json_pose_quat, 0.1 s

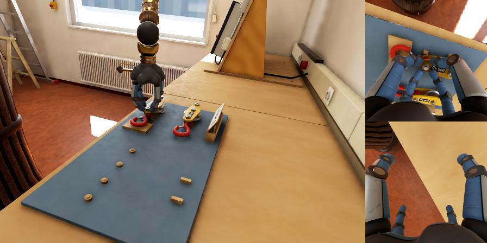R 353 -670 1252, 1 -1 -100, 17 -99 1, 195, tips 0 -110 179, 109 0 179, 0 109 179, -109 0 179. L 532 218 1031, 0 0 -100, -79 62 0, 34, tips 0 27 179, 26 0 179, 0 -26 179, -25 0 179. Base. Camera 770 -603 1416, -9 88 -47, 99 15 8
{"right": {"position": [0.353, -0.670, 1.252], "rotation": [0.004, 0.996, 0.086, 0.004], "gripper": 0.195, "thumb": [0.000, -0.110, 0.179], "index": [0.109, 0.000, 0.179], "middle": [0.000, 0.109, 0.179], "ring": [-0.109, 0.000, 0.179]}, "left": {"position": [0.532, 0.218, 1.031], "rotation": [0.000, -0.438, 0.899, -0.002], "gripper": 0.034, "thumb": [0.000, 0.027, 0.179], "index": [0.026, 0.000, 0.179], "middle": [0.000, -0.026, 0.179], "ring": [-0.025, 0.000, 0.179]}, "base": [0.000, 0.000, 0.000]}

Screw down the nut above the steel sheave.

{"left": {"position": [0.531, 0.217, 1.031], "rotation": [0.000, -0.608, 0.794, -0.001], "gripper": 0.035, "index": [0.027, 0.000, 0.179], "middle": [0.000, -0.028, 0.179], "ring": [-0.026, 0.000, 0.179]}}
